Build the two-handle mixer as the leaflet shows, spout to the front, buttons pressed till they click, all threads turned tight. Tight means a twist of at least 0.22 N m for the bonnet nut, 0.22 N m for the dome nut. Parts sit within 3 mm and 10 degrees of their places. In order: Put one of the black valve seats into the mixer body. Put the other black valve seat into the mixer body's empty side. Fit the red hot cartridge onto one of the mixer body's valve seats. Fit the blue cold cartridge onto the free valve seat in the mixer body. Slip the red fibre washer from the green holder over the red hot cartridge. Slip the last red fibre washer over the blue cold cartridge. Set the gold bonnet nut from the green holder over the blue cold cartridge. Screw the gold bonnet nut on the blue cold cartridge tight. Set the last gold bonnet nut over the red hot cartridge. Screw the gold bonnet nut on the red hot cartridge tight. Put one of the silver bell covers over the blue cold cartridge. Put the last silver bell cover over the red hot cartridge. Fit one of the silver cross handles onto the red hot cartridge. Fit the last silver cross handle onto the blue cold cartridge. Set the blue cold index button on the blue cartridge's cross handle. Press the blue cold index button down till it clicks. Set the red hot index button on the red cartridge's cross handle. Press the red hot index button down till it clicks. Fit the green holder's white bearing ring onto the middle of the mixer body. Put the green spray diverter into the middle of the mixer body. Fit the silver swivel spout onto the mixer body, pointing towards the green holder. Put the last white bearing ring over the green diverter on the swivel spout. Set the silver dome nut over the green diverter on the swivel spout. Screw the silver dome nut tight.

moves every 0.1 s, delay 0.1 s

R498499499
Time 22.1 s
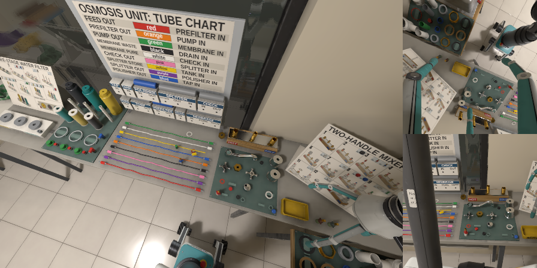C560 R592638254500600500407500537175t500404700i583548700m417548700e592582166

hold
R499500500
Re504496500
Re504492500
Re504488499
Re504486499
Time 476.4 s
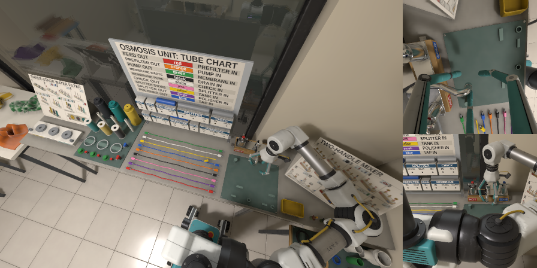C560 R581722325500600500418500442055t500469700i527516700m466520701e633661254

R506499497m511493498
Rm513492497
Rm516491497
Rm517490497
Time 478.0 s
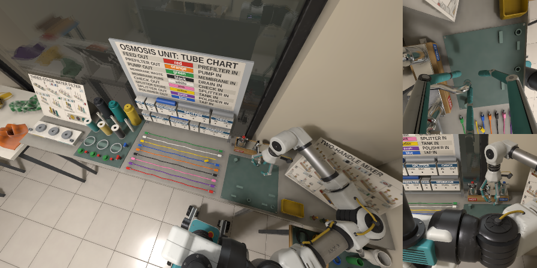C560 R583722325500600500418500442047t500469700i527516700m477514699e634661252

Rm508494498
Rm507494498
Rm506494498
Rm506495499
Rm505495499
R499499500m504495499
R495499501m504495499
R491500502m503496499
R489500503
R489499502m501498500
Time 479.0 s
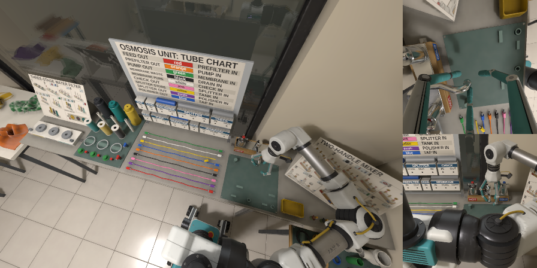C560 R581723325500600500418500442046t500469700i527516700m478512698e633661254

Rm499499500
Rm496503501
Rm495504501
Rm496504501
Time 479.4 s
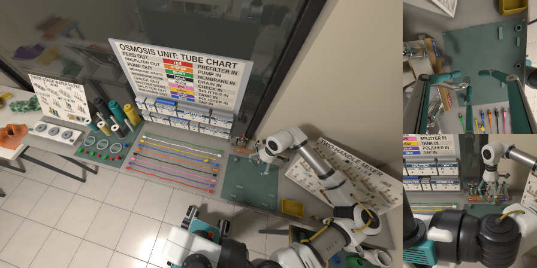C560 R579722326500600500418500442048t500469700i527516700m475513699e632661256

hold
R498498500m499501500
R498489500
R498478500t500498500i501501500m498501500
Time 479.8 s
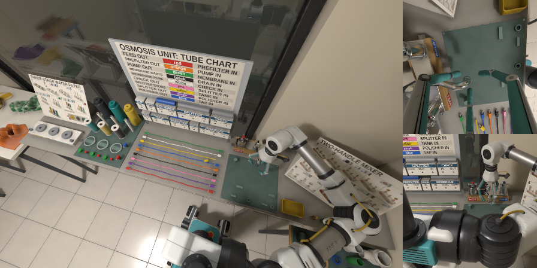C560 R579722326500600500418500442050t500469700i527516700m473515699e632661256

R498468499t500493500i506504500m493504500
R498463499t500490500i508505500m491505500
R497456499
R496449499e497472504
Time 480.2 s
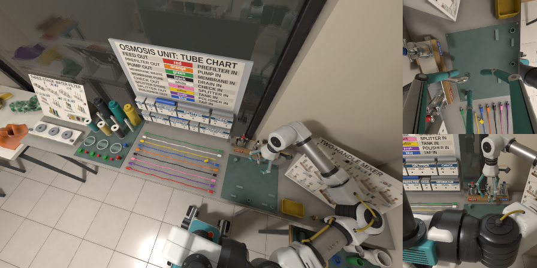C560 R579711326500600500418500443068t500459700i534520700m465520699e631657257

R494444498e497461501
R493444498e496454499
R494454498e496461498
R496466498500500500500
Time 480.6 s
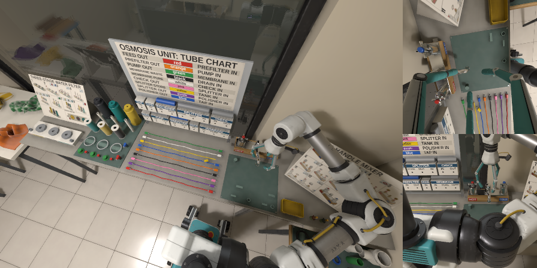C560 R577693325500600500418500442070t500458700i535520700m464520699e630643258

R497480499
R498489499
hold
hold
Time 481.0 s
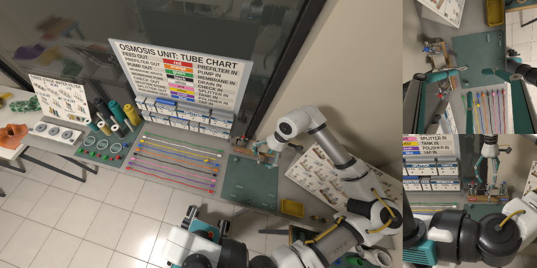C560 R577689325500600500418500442070t500458700i535520700m464520699e629640258

hold
hold
hold
hold
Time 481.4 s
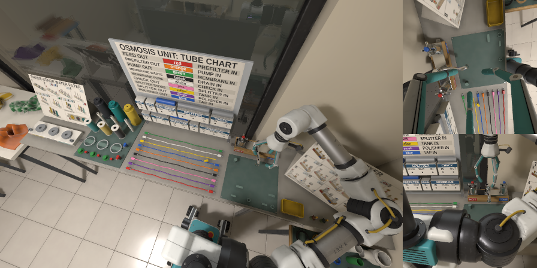C560 R577689325500600500418500442070t500458700i535520700m464520699e629640258

hold
hold
hold
hold
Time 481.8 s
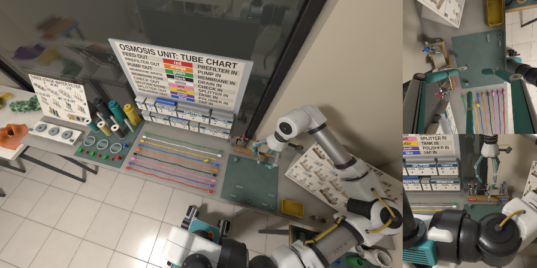C560 R577689325500600500418500442070t500458700i535520700m464520699e629640258

done
